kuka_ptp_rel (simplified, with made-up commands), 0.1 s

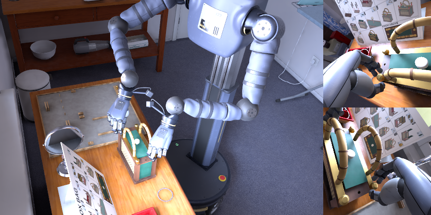R joints 52 32 -83 91 28 -51 53, 554 -75 148, 0 0 -100, 93 36 0, 21, tips 15 29 125, 23 65 126, 7 65 126, -10 40 66, -21 39 60. L joints 21 15 -39 94 -5 -78 55, 548 125 147, 0 0 -100, -96 -26 0, 21, tips 15 -29 124, 24 -65 125, 6 -64 125, -10 -40 66, -21 -39 59. Torso joints 899. Base. Camera 1247 684 1202, -58 -46 -67, -68 73 9

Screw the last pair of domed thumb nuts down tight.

R: GRIP(17.8)
R: SET_thumb({thumb_x -0.1, thumb_y 3.0, thumb_z 0.0})
R: SET_index({index_x 0.0, index_y -3.0, index_z 0.0})
R: SET_middle({middle_x 0.0, middle_y -2.9, middle_z 0.0})
L: PTP_REL {A1 0.02, A2 0.03, A3 0.04, A4 0.05, A5 0.06, A6 -0.03, A7 -0.04}
L: GRIP(18.4)
L: SET_thumb({thumb_x -0.1, thumb_y -2.2, thumb_z 0.0})
L: SET_index({index_x 0.0, index_y 2.6, index_z 0.0})
L: SET_middle({middle_x 0.0, middle_y 2.5, middle_z 0.0})
